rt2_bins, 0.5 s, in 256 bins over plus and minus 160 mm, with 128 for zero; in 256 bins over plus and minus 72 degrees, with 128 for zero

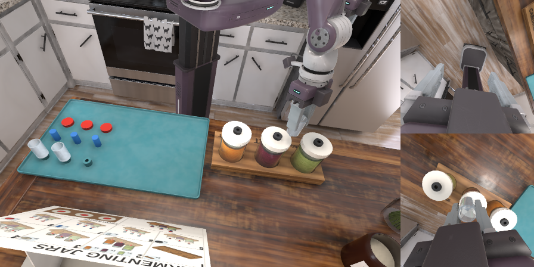R 531 -227 220, 17 -4 -98, -13 -99 1, 33. L 385 152 299, 0 0 -100, 0 -100 0, 94. Base. Camera 664 -715 641, -46 45 -76, 63 77 8

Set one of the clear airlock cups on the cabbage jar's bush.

0 166 178 123 128 128 145 191 128 128 128 128 128 128 0 128 128 128
